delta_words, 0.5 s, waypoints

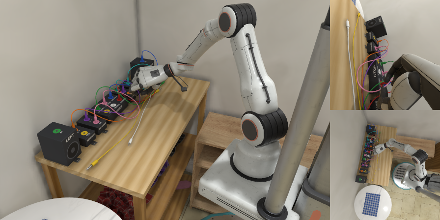R -132 686 1190, -51 78 36, -81 -28 -52, 6, tips 24 47 155, 25 87 156, 9 62 105, -14 57 93, -30 55 84. Base. Camera 1620, 0 55 84, 100 -1 0

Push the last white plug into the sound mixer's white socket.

R left 10 down 30 near 120 tipnear 31 cw 15 tipright 13t500500500i500500500m500500500r500500501l501500500 B500500500
